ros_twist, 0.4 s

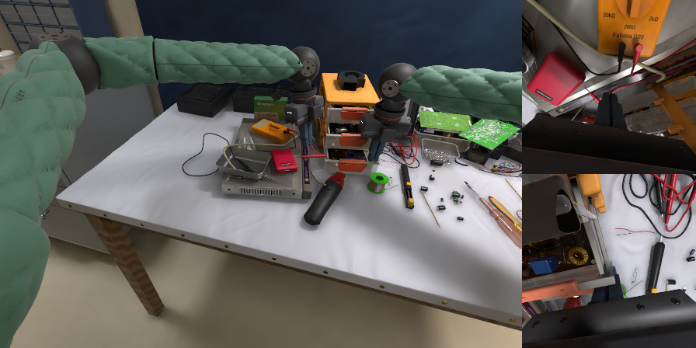R 807 -106 798, 0 0 -100, 18 -98 0, 2. L 800 83 818, -9 -18 -98, 86 -51 1, 2. Camera 145 25 1232, 74 22 -64, 28 -96 0

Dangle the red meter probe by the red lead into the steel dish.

right_twist: {linear: {x: 0.000, y: 0.000, z: 0.000}, angular: {x: 0.00, y: 0.00, z: 0.00}}
right_gripper: {position: 0.000}
left_twist: {linear: {x: -0.004, y: -0.004, z: 0.006}, angular: {x: 0.03, y: -0.01, z: 0.09}}
left_gripper: {position: 0.000}
